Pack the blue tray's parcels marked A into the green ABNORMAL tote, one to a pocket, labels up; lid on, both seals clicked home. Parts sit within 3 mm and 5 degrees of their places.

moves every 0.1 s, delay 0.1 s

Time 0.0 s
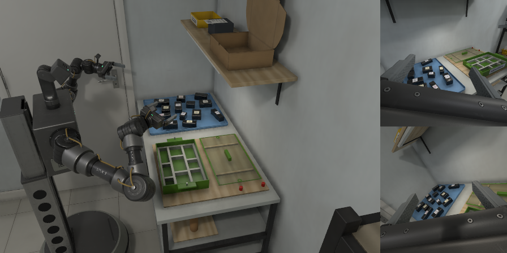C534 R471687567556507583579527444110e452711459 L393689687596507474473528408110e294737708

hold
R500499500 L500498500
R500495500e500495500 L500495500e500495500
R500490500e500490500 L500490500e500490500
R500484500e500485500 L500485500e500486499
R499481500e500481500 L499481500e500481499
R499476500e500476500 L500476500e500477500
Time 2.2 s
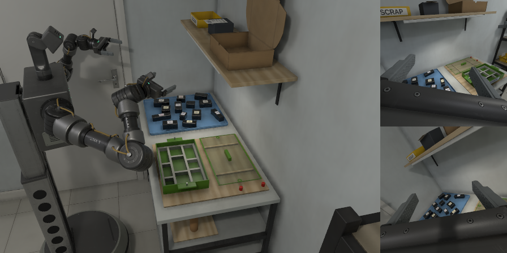C534 R471647568556507583579527444110e452671460 L393649687596507474473528408110e294697709

R500478499e500478500 L500478500e500478500
R500479500e500479500 L500479499e500479500
R500478500e500479500 L500479499e500479500
R500479500e500479500 L500479500e500479500
R500479500e500480500 L500479500e500480500
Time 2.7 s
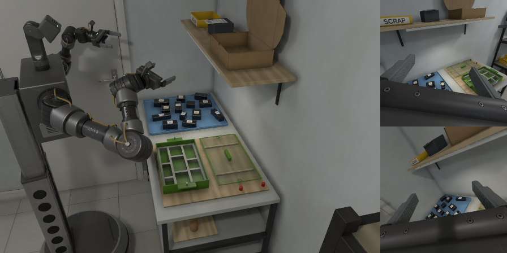C534 R471636567556507583579527444110e452661460 L393638687596507474473528408110e294686709

R500480500e500480500 L500480500e500480499
R500480500e499480499 L500480500e500481499
R500483500e499482498 L500483500e501483498
R500488500e499487499 L500487500e501488498
R500493500 L500492500e500492499
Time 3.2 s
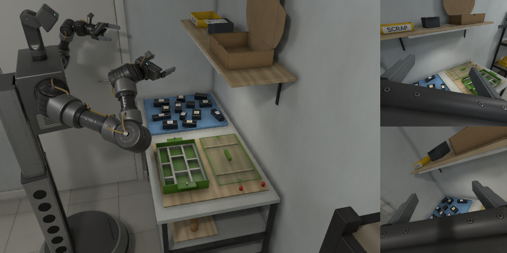C534 R471626568556507583579527444110e452650459 L393628687596507474473528408110e294676709

R500496500
L500499500
hold
hold
B501500498
B505500489
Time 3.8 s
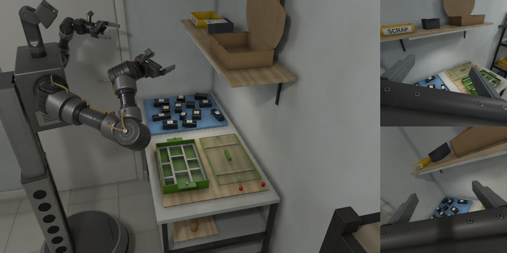C534 R471624568556507583579527444110e452649459 L393626687596507474473528408110e294674708

B511500475
R502501499 B517499460
L506501499 B523499447
B528498436
R503501497 B532498429
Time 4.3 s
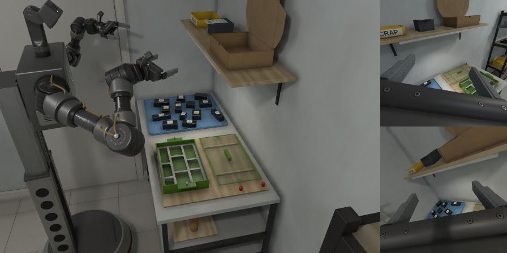C534 R477624555564507576572527437110e447649449 L411626682593507464464528411110e316674713

B533498425
L500499498 B533498424
B533498423
R499499499 B531498429
B528498437
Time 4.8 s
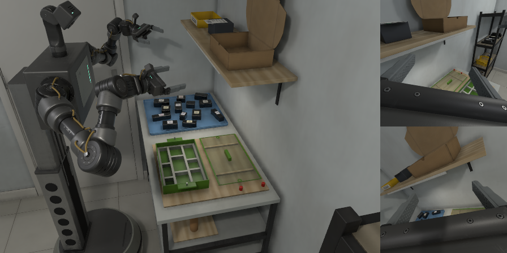C534 R488624520582507557553527420110e430649425 L458626659580507441441528424110e374674715

B523499448
R498499501 L497499501 B518499461
B511499476
R497498503 L496499503
R498498504 L496499504
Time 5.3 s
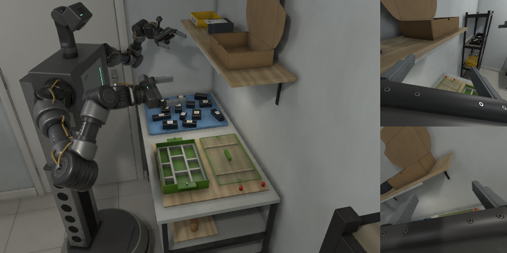C534 R490624496590507542539527412110e416649413 L484626638569507428429528435110e410674708

hold
hold
hold
hold
hold
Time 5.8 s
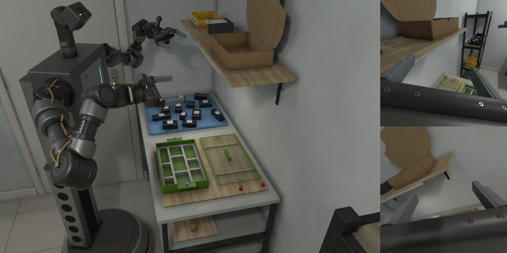C534 R489624496590507542539527412110e417649414 L484626639569507428429528435110e410674708

hold
hold
hold
L501501499
L502507496498501502500
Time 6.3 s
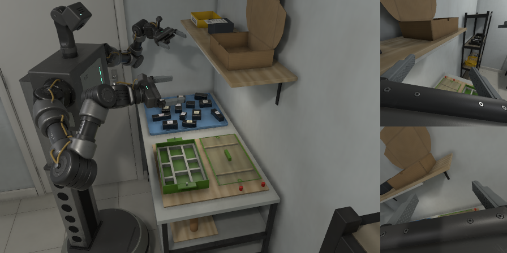C534 R489624497590507542539527412110e417649414 L483626639569507428429528435110e410674708

L503515493496501506500
L505530489492502511500
L508544485488502515500
L512557483484500520500
L516562484482496522500
